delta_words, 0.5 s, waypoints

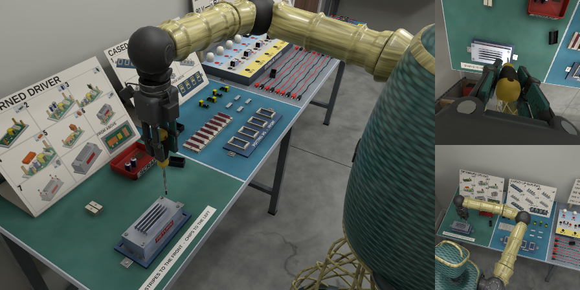R -115 491 604, 1 100 0, 62 0 79, 31. Base. Camera 726, 2 62 78, 100 -3 0

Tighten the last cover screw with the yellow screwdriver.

R left 13 down 12 away 11 ccw 56 close 5 B500500500
